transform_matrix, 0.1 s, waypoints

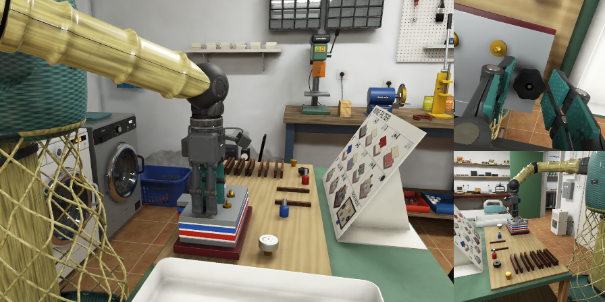R 668 -338 988, 1 -1 -100, -11 -99 1, 44. Base. Camera 793 -949 1266, -14 95 -27, 99 14 0
matrix: 0.994 -0.109 0.011 0.668 -0.109 -0.994 -0.011 -0.338 0.012 0.010 -1.000 0.988; gripper: 0.044
base: 0.000 0.000 0.000

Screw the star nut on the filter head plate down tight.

matrix: 0.947 0.321 0.011 0.668 0.321 -0.947 -0.013 -0.338 0.006 0.015 -1.000 0.988
